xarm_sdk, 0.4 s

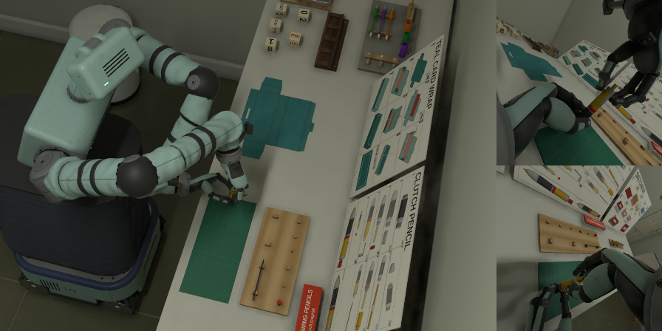R 557 -93 103, -17 6 -98, 63 -76 -16, 19, tips 13 24 103, 17 56 105, 3 56 105. L 541 -88 45, 89 -43 -18, -43 -90 0, 10, tips 12 -28 104, 17 -50 105, 3 -51 104. Base. Camera 791 -1051 1777, -11 52 -84, 97 24 2
right.set_servo_cartesian([556.7, -93.2, 103.3, -170.9, 5.2, 40.3])
right.set_gripper_position(199)
right.move_thumb(13.0, 24.2, 103.5)
right.move_index(17.5, 55.6, 105.5)
right.move_middle(3.3, 55.7, 105.0)
left.set_servo_cartesian([541.4, -87.6, 45.5, 179.2, -79.9, -24.8])
left.set_gripper_position(104)
left.move_thumb(12.1, -27.7, 104.1)
left.move_index(17.1, -49.9, 105.1)
left.move_middle(3.1, -50.6, 104.4)
base.move(0.0, 0.0, 0.0)

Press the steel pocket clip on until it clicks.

right.set_servo_cartesian([557.7, -93.7, 108.1, -170.4, 5.0, 39.9])
right.set_gripper_position(209)
right.move_thumb(13.1, 22.7, 103.9)
right.move_index(17.5, 55.5, 105.5)
right.move_middle(3.2, 55.5, 105.0)
left.set_servo_cartesian([541.5, -87.6, 45.2, 179.1, -79.9, -24.7])
left.set_gripper_position(0)
left.move_thumb(14.9, -49.9, 95.0)
left.move_index(16.7, -35.1, 99.0)
left.move_middle(3.7, -43.0, 100.7)
base.move(0.0, -0.1, 0.0)
